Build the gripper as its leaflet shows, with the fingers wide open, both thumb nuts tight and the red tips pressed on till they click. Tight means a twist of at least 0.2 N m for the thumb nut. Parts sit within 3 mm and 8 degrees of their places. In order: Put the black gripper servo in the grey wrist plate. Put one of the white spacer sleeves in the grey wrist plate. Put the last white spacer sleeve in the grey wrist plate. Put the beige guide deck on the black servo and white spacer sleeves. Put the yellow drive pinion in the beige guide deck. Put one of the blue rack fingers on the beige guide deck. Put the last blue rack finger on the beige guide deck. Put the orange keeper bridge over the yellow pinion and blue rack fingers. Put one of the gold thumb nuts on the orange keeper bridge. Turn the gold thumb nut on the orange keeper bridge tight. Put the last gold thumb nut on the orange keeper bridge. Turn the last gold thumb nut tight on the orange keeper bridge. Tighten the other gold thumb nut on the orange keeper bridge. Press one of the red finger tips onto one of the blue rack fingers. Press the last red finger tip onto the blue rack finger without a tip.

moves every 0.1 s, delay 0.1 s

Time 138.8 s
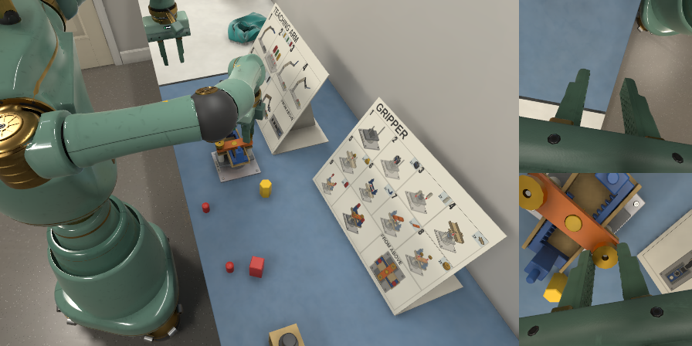C551 R487687443500600500553500585024e473609376 L434650479500600500405500469033e398604541

R500500501500560500500
R500500501500560500500
R500500501500560499500
R500500501500560499500
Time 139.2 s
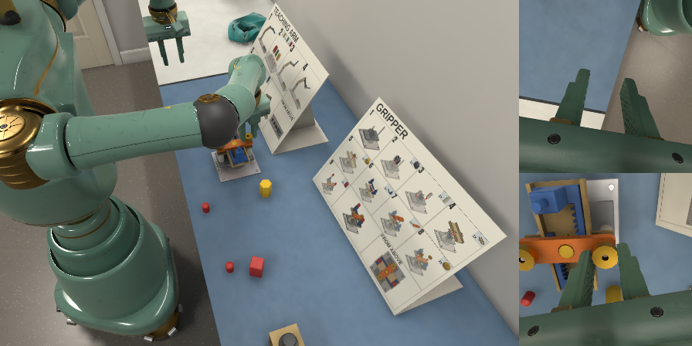C551 R487687443500600500596501527024e473612375 L434650479500600500405500469033e398604541

R501500502500561499500
R501500502500561499500
R501500502500560499500
R501500501500560499500
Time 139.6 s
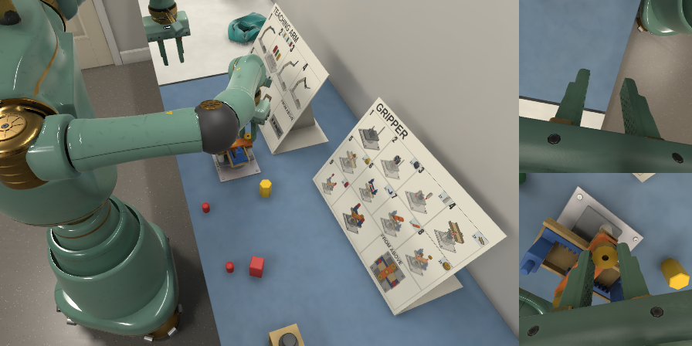C551 R486687443499600500583500444024e473615374 L434650479500600500405500469033e398604541

R501500501500560499500
R501500501500560499500
R501500501499560499500
R501500501499560499500e498513499
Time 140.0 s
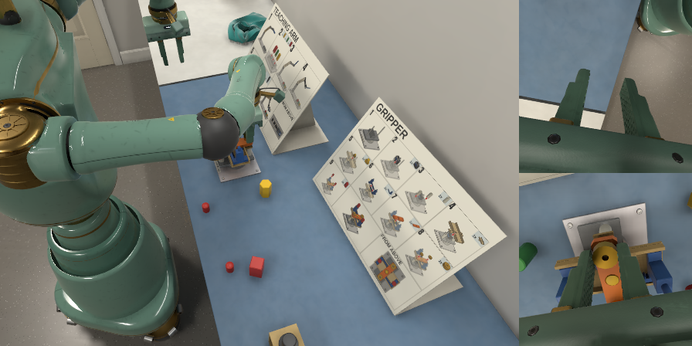C551 R486687443499600500502500400024e473618373 L434650479500600500405500469033e398604541

R501500501500560499500
R501500501500561499500
R501500501500561500500
R501500501500560500500
